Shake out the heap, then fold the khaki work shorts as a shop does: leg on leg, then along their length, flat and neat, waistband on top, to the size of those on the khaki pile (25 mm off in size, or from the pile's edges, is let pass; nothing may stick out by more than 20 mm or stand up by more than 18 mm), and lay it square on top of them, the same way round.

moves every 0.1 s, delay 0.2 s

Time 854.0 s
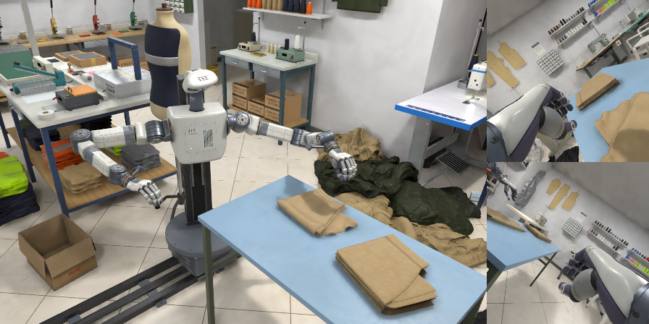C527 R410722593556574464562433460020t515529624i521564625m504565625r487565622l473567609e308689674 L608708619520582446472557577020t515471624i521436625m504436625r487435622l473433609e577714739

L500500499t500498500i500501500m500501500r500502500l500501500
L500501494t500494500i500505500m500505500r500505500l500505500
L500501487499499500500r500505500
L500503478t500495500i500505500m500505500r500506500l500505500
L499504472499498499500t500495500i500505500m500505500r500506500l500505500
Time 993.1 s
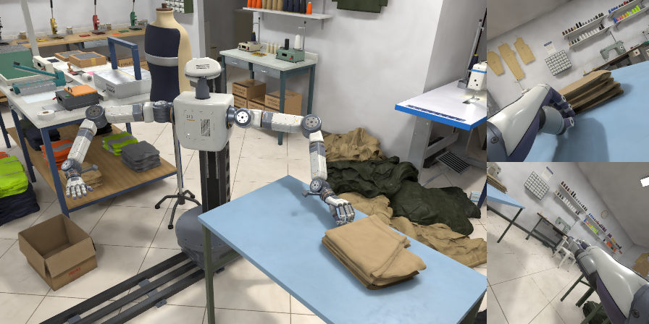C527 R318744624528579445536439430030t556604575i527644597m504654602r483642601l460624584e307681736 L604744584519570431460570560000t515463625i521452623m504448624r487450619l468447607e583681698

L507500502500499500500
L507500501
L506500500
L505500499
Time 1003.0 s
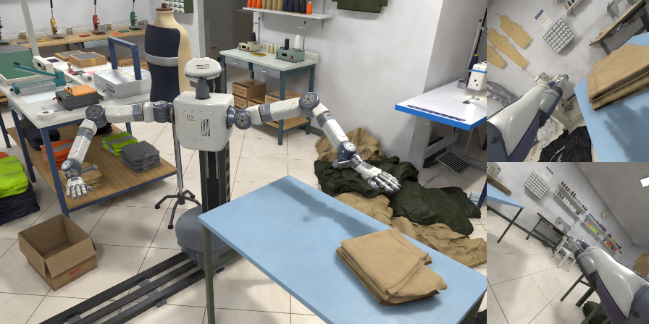C527 R318744625528579445536439430030t556604575i527644597m504654602r483642601l460624584e307681735 L638716597532588466450547573029t555396575i527359600m504347602r482355598l460377585e581655702

L512530494503494499500
L510530494502494499500
L510531494
L509532494e498562497
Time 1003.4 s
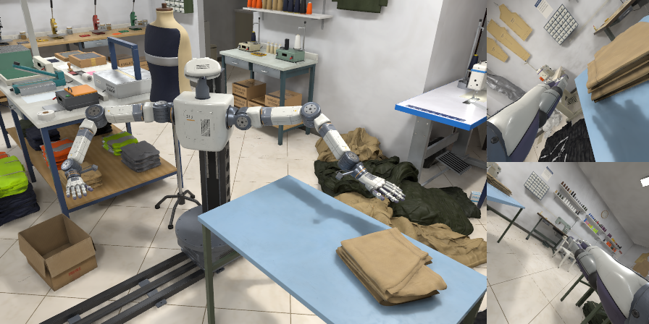C527 R318744624528579445536439430030t556604575i527644597m504654602r483642601l460624584e307681735 L643727595535589472444544570029t555396575i527359600m504347602r482355598l460377585e582667697

L508532494500499500500
L505531493
L504529494
L504525495
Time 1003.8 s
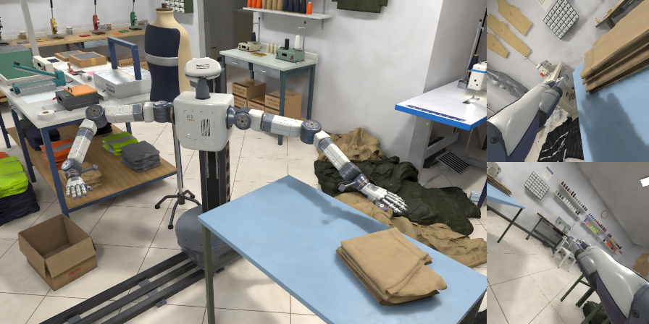C527 R318744624528579445536439430030t556604575i527644597m504654602r483642601l460624584e307681735 L647738594536590474441543568029t555396575i527358600m504347602r482355598l460377585e582689696

L503519497
L502514498
L501508499
hold
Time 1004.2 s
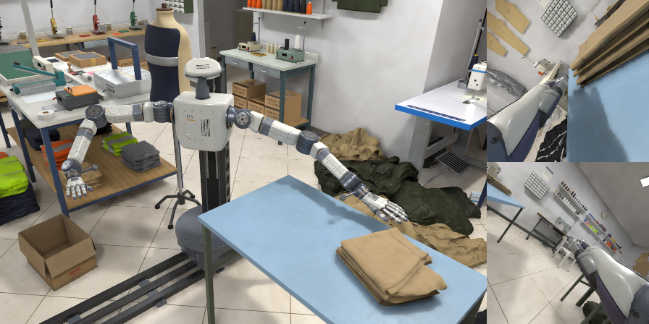C527 R318744624528579445536439430030t556604575i527644597m504654602r483642601l460624584e307681735 L648749591536590475441543568029t555396575i527358600m504347602r482355598l460377585e578700691

hold
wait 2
L500501500
L500503499
L500505499
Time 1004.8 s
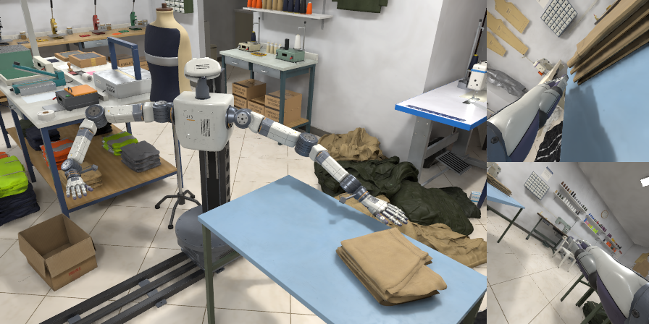C527 R318744624528579445536439430030t556604575i527644597m504654602r483642601l460624584e307681735 L649751591537589475441544568029t555396575i527358599m504347602r482355598l460377585e577701690

L501506499
L501508499
L500510498
L500511498
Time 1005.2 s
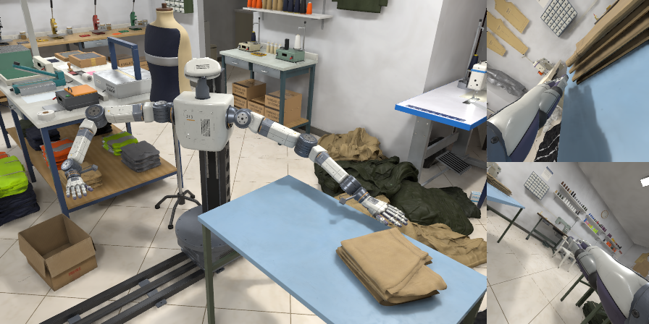C527 R318744624528579445536439430030t556604575i527644597m504654602r483642601l460624584e307681735 L649752591537589475441544568029t555396575i527358599m504347602r482355598l460377585e577702690

L500510498
L501509499
L501508499
L501506500
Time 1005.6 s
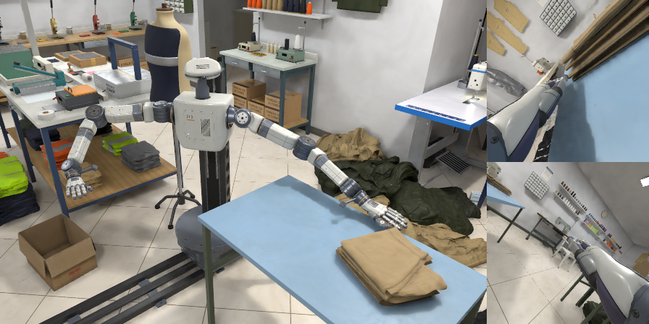C527 R318744624528579445536439430030t556604575i527644597m504654602r483642601l460624584e307681735 L649756590537589475441544568029t555396575i527358599m504347602r482355598l460377585e575705687

L500504499
L500502500
hold
hold
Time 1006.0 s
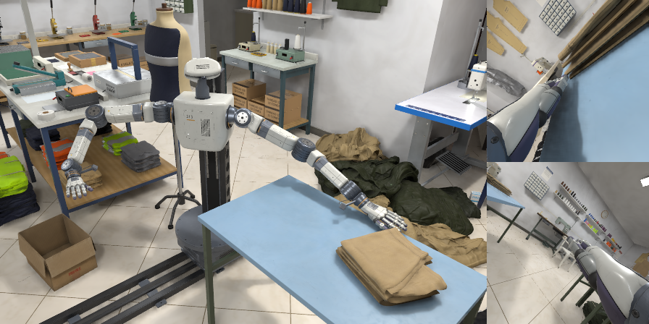C527 R318744624528579445536439430030t556604575i527644597m504654602r483642601l460624584e307681735 L649759590537589475441544568029t555396575i527358599m504347602r482355598l460377585e573707686

hold
L500500499
L499500498
L498500497
L497500496
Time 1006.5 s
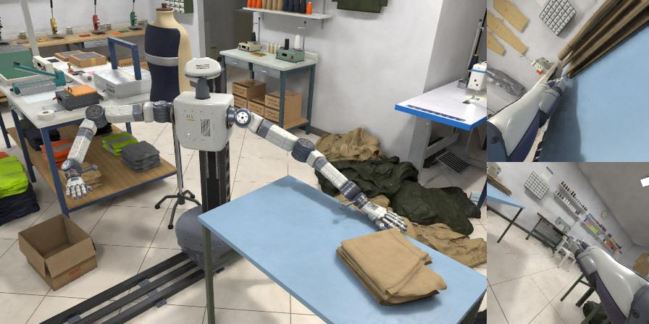C527 R318744624528579445536439430030t556604575i527644597m504654602r483642601l460624584e307681735 L649759590537589475441544568029t555396575i527358599m504347602r482355598l460377585e573707685

L496500494
L495500493
L495500493
L495500493
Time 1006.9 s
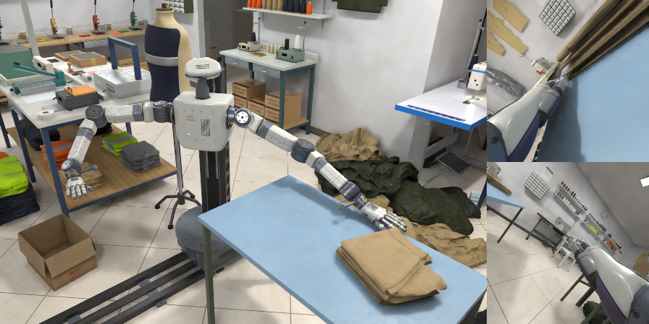C527 R318744625528579445536439430030t556604575i527644597m504654602r483642601l460624584e307681735 L648759588537589475441544568029t555396575i527358599m504347602r482355598l460377585e573707684

L496500493
L496500493
L496500493
L494500493t499499500i501499498
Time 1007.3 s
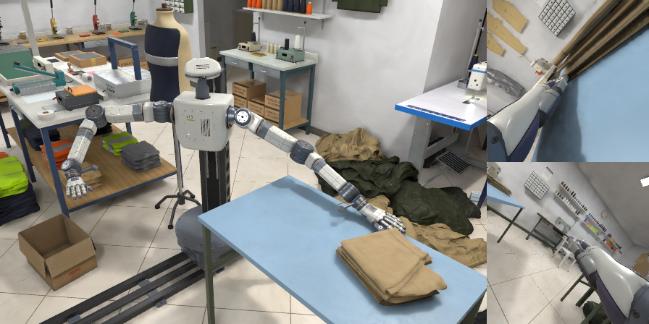C527 R318744624528579445536439430030t556604575i527644597m504654602r483642601l460624584e307681735 L646759585537589475441543568029t555396575i527358599m504347602r482355598l460377585e571708682

L494500492i501498497
L494500492t501500499
L494500492i502497495
L494500492t502500499i503497495
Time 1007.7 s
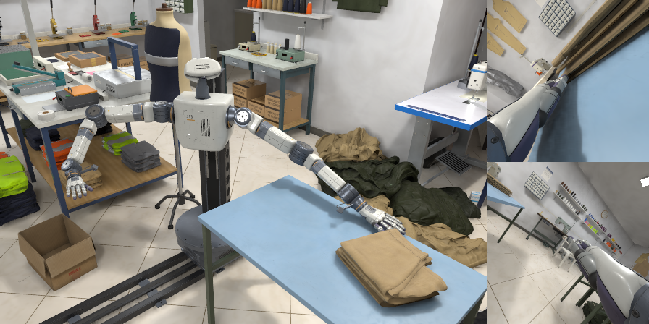C527 R318744624528579445536439430030t556604575i527644597m504654602r483642601l460624584e307681735 L645759584537589474441544568028t554396575i525359600m504347602r482355598l460377585e570708680

L494501492i503497495
L495500493i503497494
L496500494i503497494
L497500496t502501500i504497493
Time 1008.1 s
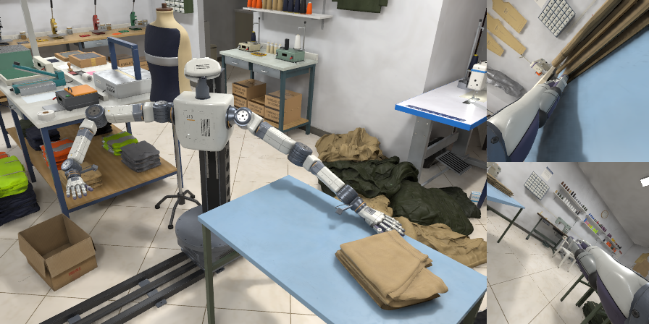C527 R318744625528579445536439430030t556604575i527644597m504654602r483642601l460624584e307681735 L643759581537589474441544568028t555396574i525358599m504347602r482355598l460377585e568709678

Li504497492
Lt500500501i503499496
Li499500501
Li498501503
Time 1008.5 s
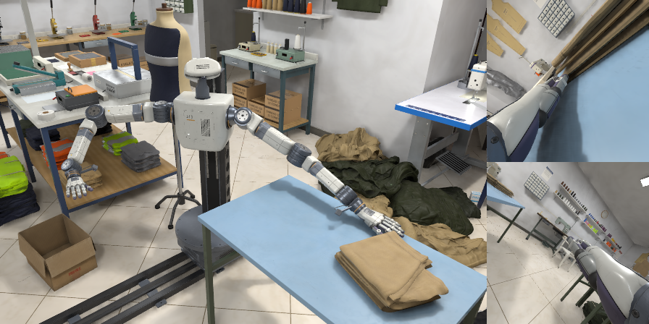C527 R318744625528579445536439430030t556604575i527644597m504654602r483642601l460624584e307681735 L642759579537589474441544568030t556396574i528356596m504347602r482355598l460377585e567709676

Lt501501500i497503505
L501500502t500500499i499501502
L502500505
L503500508t500499500
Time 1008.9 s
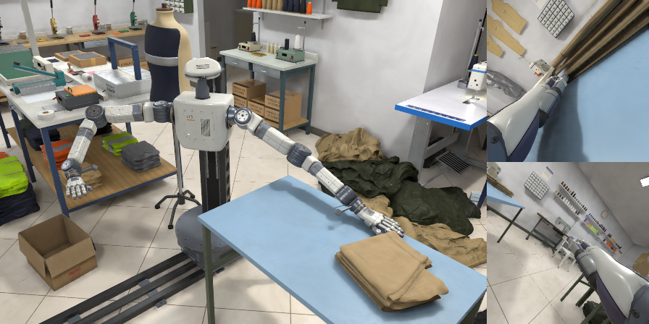C527 R318744625528579445536439430030t556604575i527644597m504654602r483642601l460624584e307681735 L642759579537589474441544568030t556396574i527356596m504347602r482355598l460377585e567709676

L504499509
L504499509
L504500509t497499500
L503497509t494498501
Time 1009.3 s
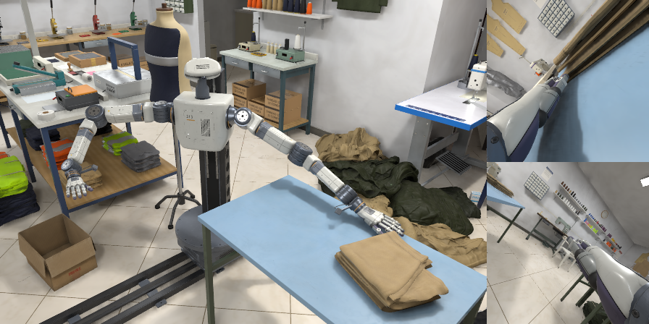C527 R318744624528579445536439430030t556604575i527644597m504654602r483642601l460624584e307681735 L643759581537589475441544568030t557396574i527356596m504347602r482355598l460377585e569709679

L501493507t498500500
L499486506t495498500
L497480506t501500500
L496474508t502501500
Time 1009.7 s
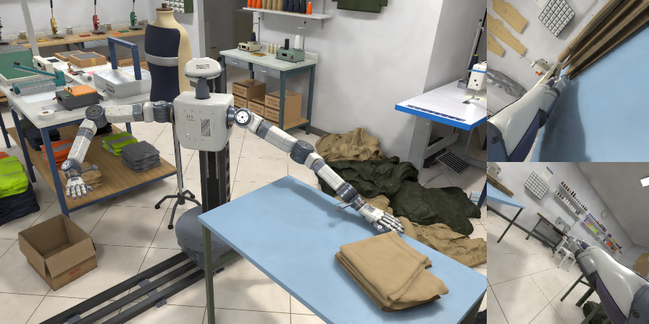C527 R318744624528579445536439430030t556604575i527644597m504654602r483642601l460624584e307681735 L644758585537589475441544568029t553395575i527356596m504347602r482355598l460377585e572708684

L494469510t502501500
L493465511500501500500t502501500
L491464511500502500500e518452520
L490464510499504500500e515434514
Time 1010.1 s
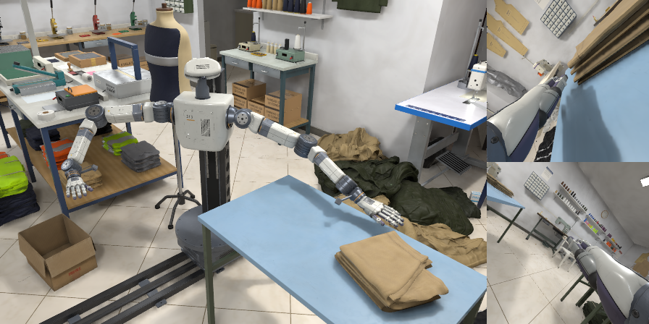C527 R318744624528579445536439430030t556604575i527644597m504654602r483642601l460624584e307681735 L643750587537589475441544568029t554396574i527356596m504347602r482355598l460377585e578702691

L488464509498505501500e507416506
L486466509497506501500e499418501
L485465510497506502500e495432504
L486466511497506502500e495451511
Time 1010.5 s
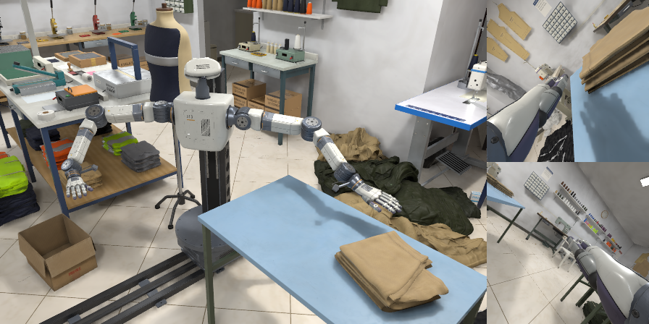C527 R318744625528579445536439430030t556604575i527644597m504654602r483642601l460624584e307681735 L639735591536589472445545570030t556396574i527356596m504347602r482355598l460377585e583679697

L485466510497506502500
L484467509497506501500
L482467507497506501500
L481467506498506501500
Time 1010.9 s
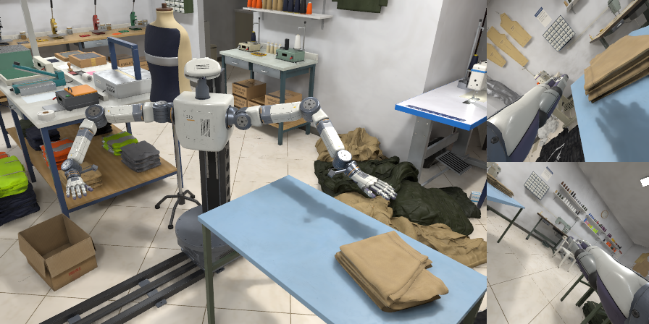C527 R318744624528579445536439430030t556604575i527644597m504654602r483642601l460624584e307681735 L634723594533588466449547572030t556396574i527356596m504347602r482355598l460377585e581658700

L480468505498506501500
L479468505497506501500
L478469504497506501500
L479471503497506500500
